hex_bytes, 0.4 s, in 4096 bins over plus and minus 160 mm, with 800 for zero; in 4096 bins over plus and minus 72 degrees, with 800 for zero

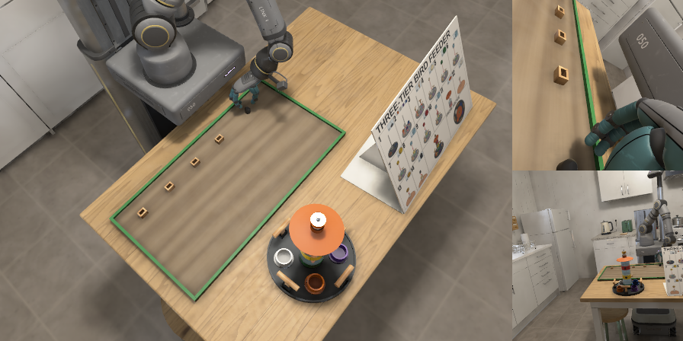R -91 945 732, -1 100 0, -99 -1 -16, 26, tips 12 20 105, 20 59 106, 5 59 105. Base. Camera 1001, -6 88 47, 100 7 0

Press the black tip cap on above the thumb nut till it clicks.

7F87FD8E5800800800ABA800800800800800800800800800800800800
